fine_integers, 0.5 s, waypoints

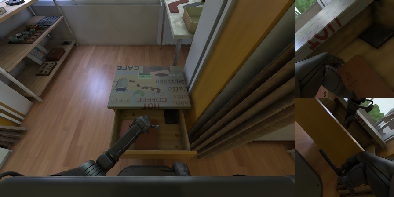R 173 -149 464, 0 0 -100, 99 15 0, 5, tips 14 29 104, 21 48 106, 5 45 106, -9 36 47, -19 35 43. L 430 -3 456, -13 -10 -99, -99 0 13, 81, tips 13 11 103, 18 -89 104, 3 -89 105, -10 -90 102, -24 -88 85. Base. Head 0 54. Camera 123 0 1193, 58 0 -81, 0 -100 0
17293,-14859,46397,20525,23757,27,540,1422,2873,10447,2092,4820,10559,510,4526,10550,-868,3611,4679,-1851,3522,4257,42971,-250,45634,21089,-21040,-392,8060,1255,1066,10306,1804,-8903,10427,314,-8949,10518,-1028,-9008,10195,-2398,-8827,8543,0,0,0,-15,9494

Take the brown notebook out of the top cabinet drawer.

17277,-14868,46404,20525,23763,25,0,1607,4230,9964,1906,4108,10347,518,3884,10202,-876,3626,4647,-1819,3528,4270,46137,-270,42239,21014,-20962,-519,8060,1260,1060,10308,1800,-8921,10427,310,-8966,10515,-1025,-9025,10190,-2393,-8856,8594,-10,-10,-4,-40,9487
